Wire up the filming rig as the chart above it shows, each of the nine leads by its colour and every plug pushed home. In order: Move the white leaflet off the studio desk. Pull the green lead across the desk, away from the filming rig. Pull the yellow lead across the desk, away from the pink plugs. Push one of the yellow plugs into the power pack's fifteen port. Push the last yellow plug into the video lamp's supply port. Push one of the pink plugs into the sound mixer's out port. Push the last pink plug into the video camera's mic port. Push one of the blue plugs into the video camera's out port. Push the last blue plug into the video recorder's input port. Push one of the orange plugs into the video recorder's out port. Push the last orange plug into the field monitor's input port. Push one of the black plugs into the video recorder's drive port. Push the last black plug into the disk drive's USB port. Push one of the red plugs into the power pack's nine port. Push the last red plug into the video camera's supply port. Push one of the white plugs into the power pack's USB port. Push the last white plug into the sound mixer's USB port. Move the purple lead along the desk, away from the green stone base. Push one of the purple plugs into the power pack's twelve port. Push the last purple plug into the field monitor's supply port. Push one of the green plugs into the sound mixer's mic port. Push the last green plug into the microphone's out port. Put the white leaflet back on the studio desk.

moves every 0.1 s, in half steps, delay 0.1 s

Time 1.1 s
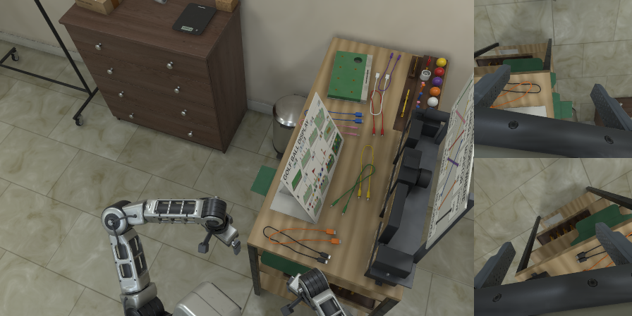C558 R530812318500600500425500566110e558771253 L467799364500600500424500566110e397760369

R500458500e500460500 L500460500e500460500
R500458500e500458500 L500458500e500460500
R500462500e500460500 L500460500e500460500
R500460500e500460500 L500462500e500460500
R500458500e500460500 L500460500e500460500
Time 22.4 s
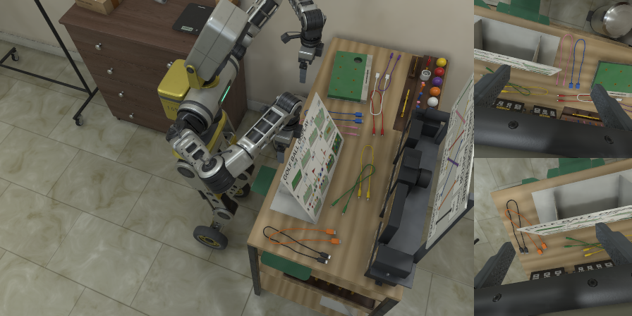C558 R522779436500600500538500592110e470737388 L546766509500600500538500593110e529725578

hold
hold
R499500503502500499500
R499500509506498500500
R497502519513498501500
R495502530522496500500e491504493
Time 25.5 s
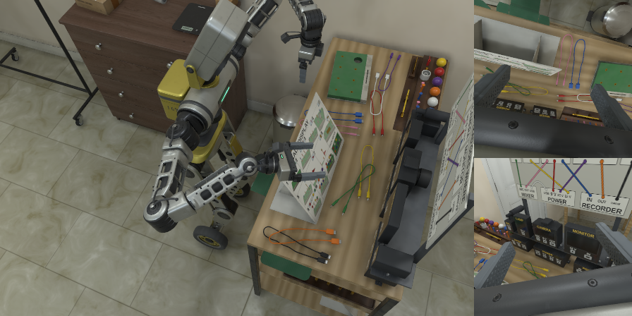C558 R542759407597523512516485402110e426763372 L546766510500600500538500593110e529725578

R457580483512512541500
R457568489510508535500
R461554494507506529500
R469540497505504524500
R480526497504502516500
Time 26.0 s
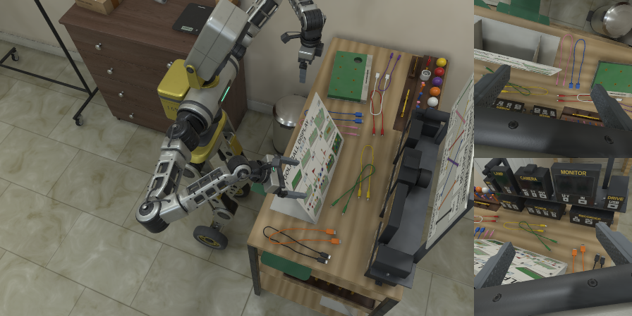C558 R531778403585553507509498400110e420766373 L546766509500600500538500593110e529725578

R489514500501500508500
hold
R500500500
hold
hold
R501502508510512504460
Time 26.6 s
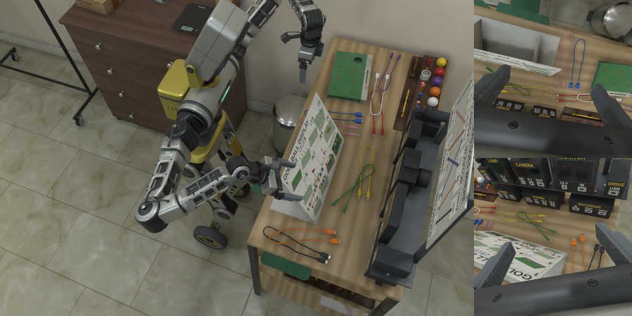C558 R529780403582557507509500400110e419766373 L546766509500600500538500593110e529725578

R501504519522524506460
R503504529532536509462
R501506534537544513500
R501508536543548515500
R502510538545550515500
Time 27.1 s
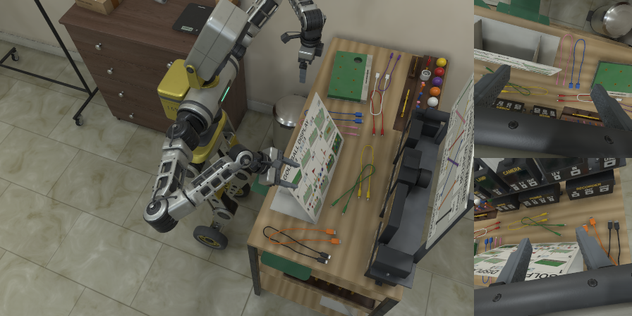C558 R529782410577564499479525406060e426763372 L546766509500600500538500593110e529725578

R502510542543550515500
R500510548542550513500
R501510558541552512500
R504512569539554510500e592462520
R505514582536556509500e603452532
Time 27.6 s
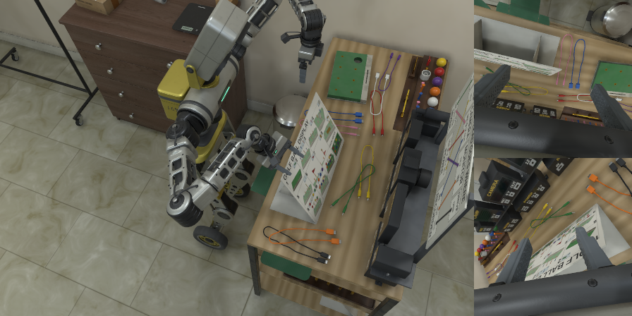C558 R529784423566575492436551443060e445756372 L546766509500600500538500593110e529725578

R506516590536558509500
R507516598533558508500
R505516605533558506500
R506516612530558505500
R507516609526556505500
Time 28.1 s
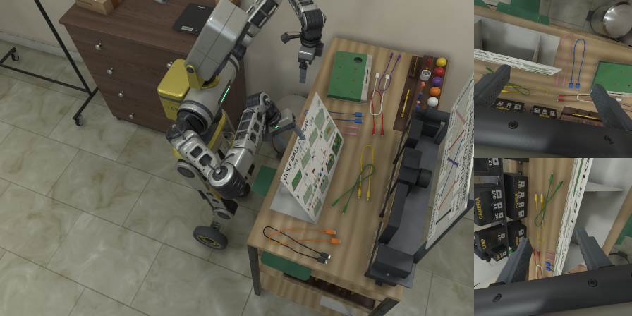C558 R531789450553583484416554502060e476745387 L546766509500600500538500593110e529725578

R505514588520544503500e570480590
R502510564513532501500
R500506532508516499500
hold
R500500500
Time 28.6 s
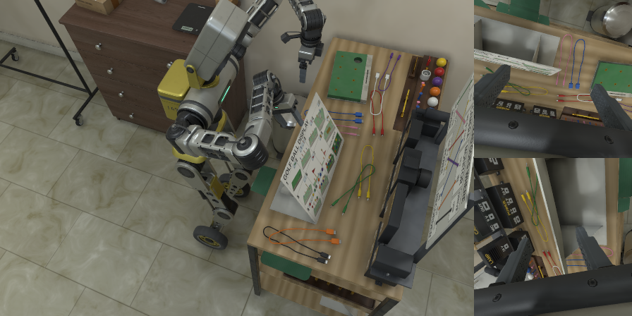C558 R532792468547586480421551535060e493741408 L546766510500600500538500593110e529725578

hold
R504504499500500500485
R514524492
R526544485500500500485
R530552484
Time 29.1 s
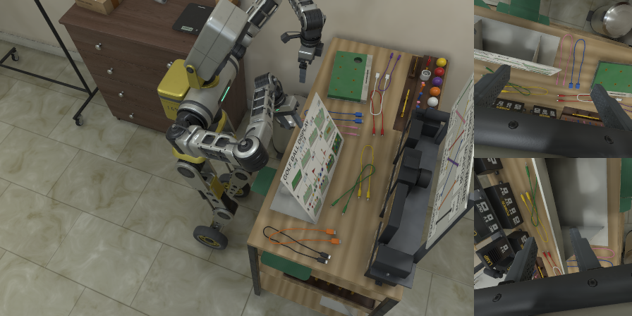C558 R534795467547586480421551535032e494742407 L546766510500600500538500593110e529725578

R527550487
R524546490
R520540490
R512524493
hold
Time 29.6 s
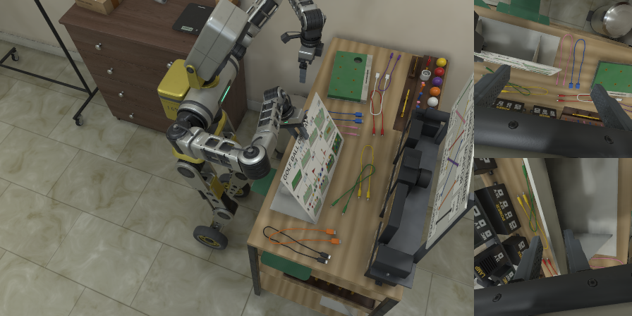C558 R540808463546586480421551535030e496750405 L546766509500600500538500593110e529725578

hold
R500500500500500500470
R500500500
hold
hold
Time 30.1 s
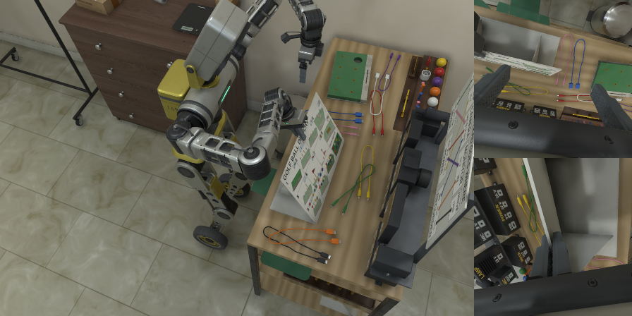C558 R541808463546586480421550534003e496751405 L546766509500600500538500593110e529725578

R500500500500500500500
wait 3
R500474500
R500450500
R501438502
R500444500
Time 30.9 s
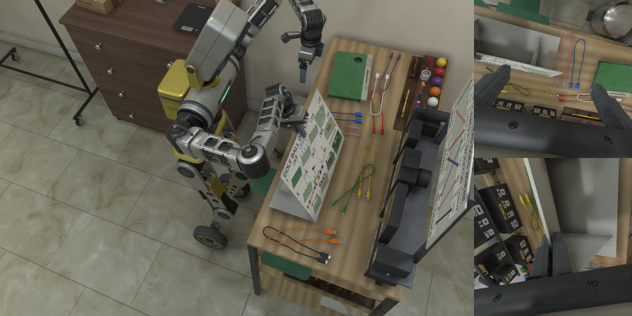C558 R541803463545587480420549534003e495749405 L546766509500600500538500593110e529725578

R500466500
R500488500
hold
hold
R490498474499504498500e484494481
R480498444499508498500e465496456
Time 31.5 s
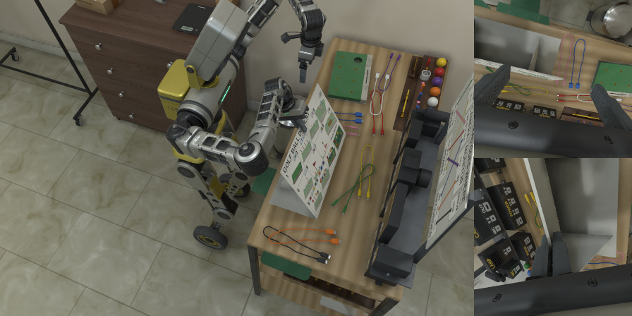C558 R541795463546587480421550535003e494745405 L546766509500600500538500593110e529725578

R468498414499510498500e444502436
R459500396500512500500
R455500387500514500500
R454498385497516499500
R452498386497516499500
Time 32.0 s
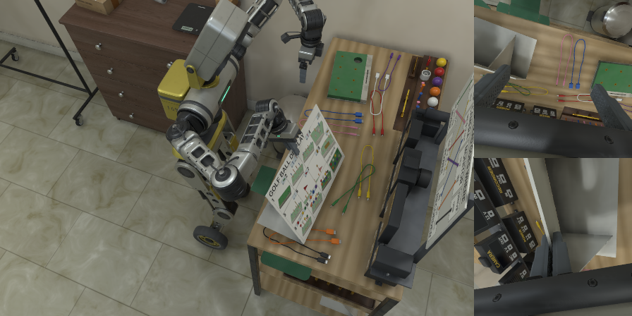C558 R530795436544586476425550543003e477748387 L546766509500600500538500593110e529725578

R452498386498516501500
R450498386500520500500e389522458
R448498390500522500500
R444498391500524500500
R441498390497526499500
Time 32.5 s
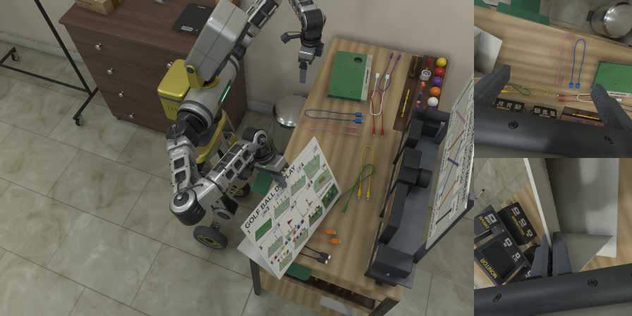C558 R517795405538587468434550556003e447755373 L546766509500600500538500593110e529725578

R439498391497530499500
R436498394497534499500
R435498395500536500500
R431498396500538500500
R428500400499540498500
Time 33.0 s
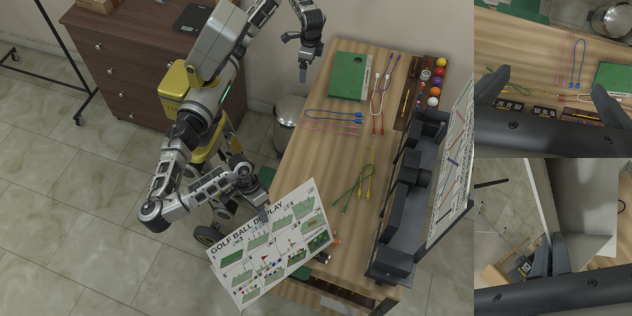C558 R499795375527587458454550574003e421765372 L546766509500600500538500593110e529725578

R425502403497542499500
R424506412498542501500
R426516422500540500500
R429526436499536498500e458524519 Le500500500
R431536446498532501500
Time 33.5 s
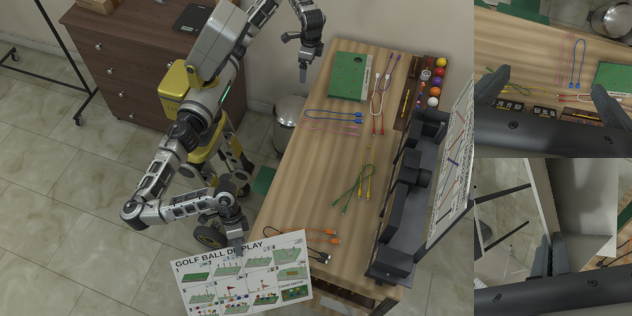C558 R478799351509587451485550585003e406771377 L546766509500600500538500593110e529725578

R436546459498528501500
R437558471500526500500
R440566485500522500500
R440576496500518500500e461514531
R445588507500516500500e461518533
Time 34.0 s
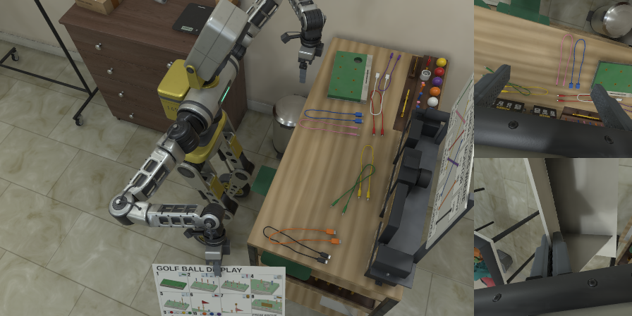C558 R461815342497586450507550586003e394776384 L546766509500600500538500593110e529725578

R446598517501514502500
R448602525501510502500
R447604530501510502500e474502526
R449604529501510502500e481502518
R452606530501510502500e492498507
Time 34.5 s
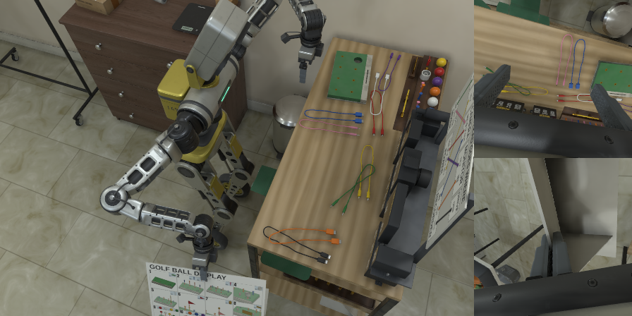C558 R446843347491586450517551584003e384779393 L546766510500600500538500593110e529725578

R452606530501510502500e508478488
R452604532501510502500e535460463
R455604533503508501500e560464446
R456606535503508501500e584480434
R458606536501508502500e608502431
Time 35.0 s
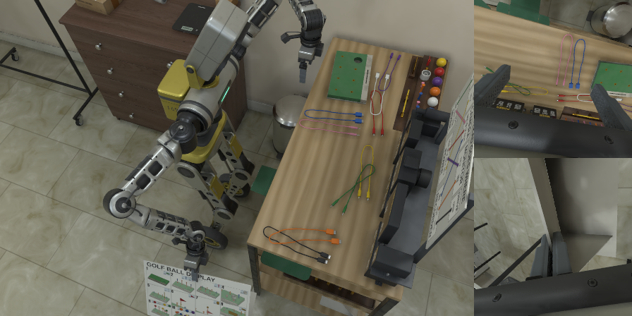C558 R433873355488586451524550583003e390772387 L546766509500600500538500593110e529725578

R459606538501508502500e622530439
R462604539501508502500e617558458
R462606541501508502500e592586483
R464608544501508502500e562602505
R460616550501508502500e537612524
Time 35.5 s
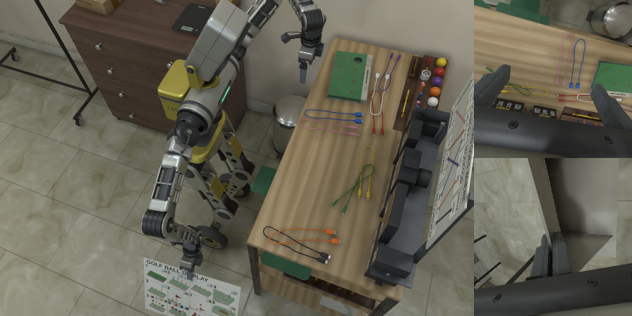C558 R423902364484586451529551581003e419783374 L546766509500600500538500593110e529725578

R460614550503506501500e521610537
R459604542501506502500
R463602543501506502500
R466596539501506502500
R474576532
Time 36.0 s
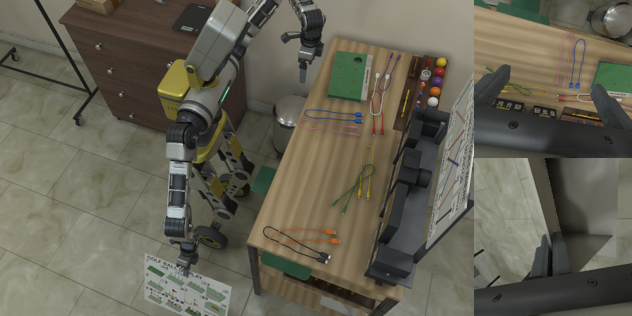C558 R413933377481587454534550580003e427813385 L546766509500600500538500593110e529725578

R480552521498502501500
R491526510
R497506503
hold
hold
hold
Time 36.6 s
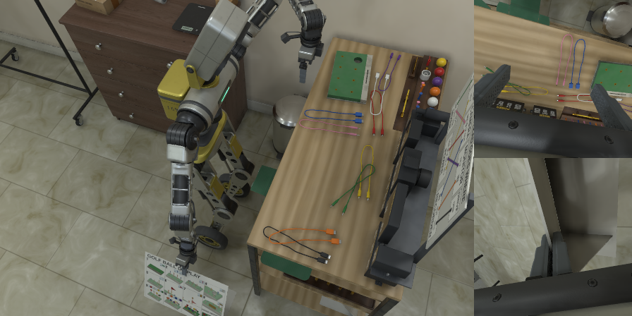C558 R409943381480587454535550579003e427825395 L546766509500600500538500593110e529725578

R500502500 L500504500
R500512500e506514500 L500514500e500514500
R500522500e505524496 L501524502e500526500
R502530499e502530495 L501530502e500534500
R499536498e502538499 L500536500e500538500
R500544500e501546504 L500546500e500542500
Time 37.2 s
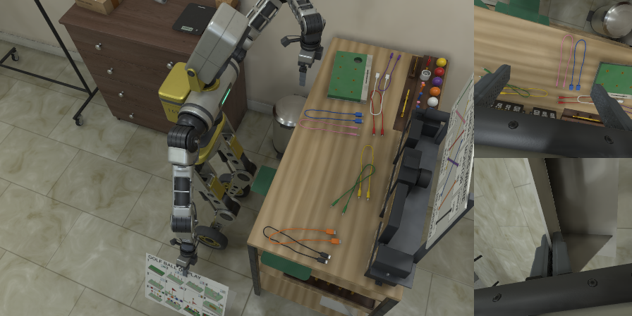C558 R409948381480587454535550579003e428830395 L546771510500600500538500593110e529730578

R500552500e500552511 L500554500e503546501
R498546501e500546506 L500548500e503544501
R500538500498500501500e500540500 L500542500e500540500
R500536500e501538497 L500540500e500540500
R500540500e500540500 L500540500e500540500
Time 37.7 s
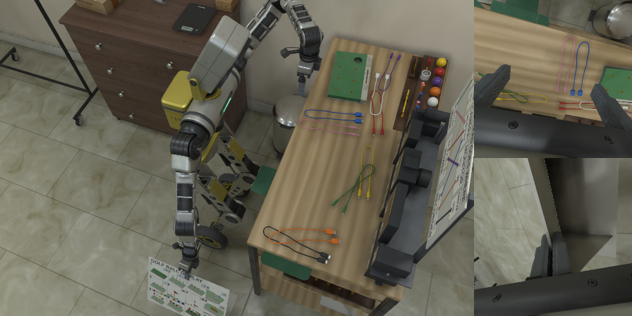C558 R409961381480587454535550579003e428842397 L546784509500600500538500593110e529741579

R501542502e500542500 L500542500e500540500
R500542500e500542500 L500542500e500542500
R500542500e500542500 L500544500e500544500
R500538500e500540496 L500540500e500542500
R500538500e501540497 L501542502e500542500
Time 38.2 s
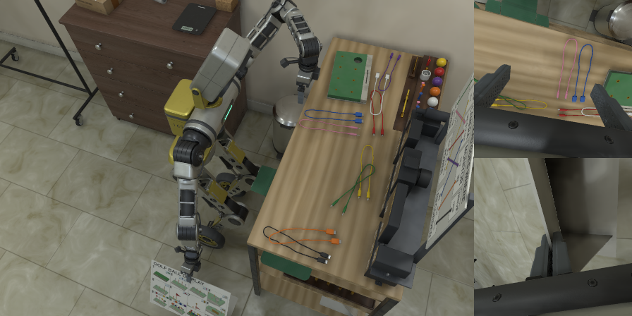C558 R409973381480586454535550579003e428854397 L546796509500600500538500593110e529753579

R500540500e500542500 L500542500e500542500
R500542500e501542502 L500544500e500542500
R500540500e499540498 L500540500e500542500
R500540500e500542500 L500542500e500542500
R500540500e500542500 L500542500e500542500
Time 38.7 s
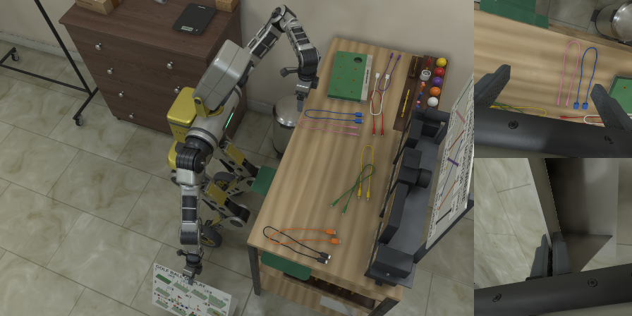C558 R409984381480587454535550579003e428866397 L546807509500600500538500593110e529765579

R500538500e501540497 L500540500e500542500
R500538500e501540497 L501540502e500542500
R500542500e501542502 L500544500e500542500
R500542500e501542502 L500544500e500542500
R500540500e499540498 L500540500e500542500
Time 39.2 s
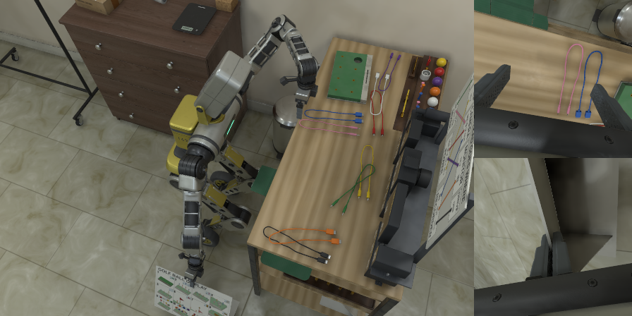C558 R409996381480586454535550579003e428877397 L546819509500600500538500593110e529776579

R500536500e500538496 L501538502e500542500
R500530500e499532492 L500534500e497538499
R500524500e499526487 L500524500e497532499
R499514498e500518494 L500514500
L500506500
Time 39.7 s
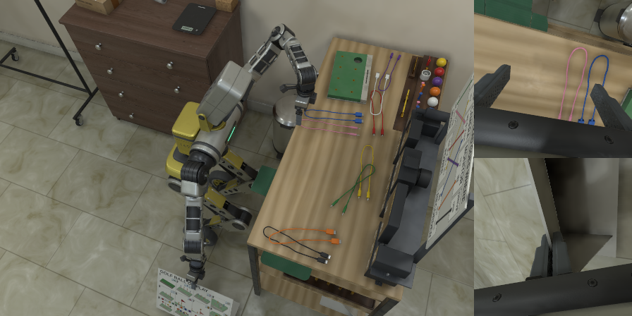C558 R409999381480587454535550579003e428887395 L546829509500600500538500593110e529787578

R500500500
hold
L501502502
hold
R500500500
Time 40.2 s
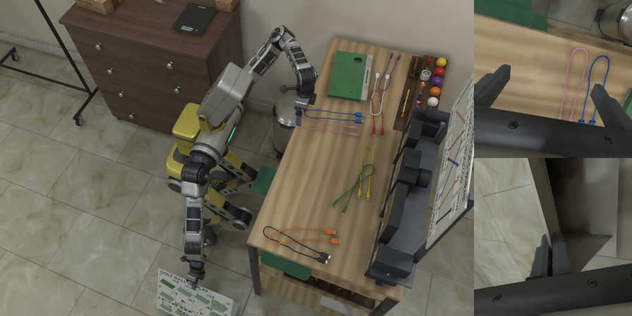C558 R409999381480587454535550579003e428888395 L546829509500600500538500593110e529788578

R500504500
R500508500
R500510500
R500510500
R500510500
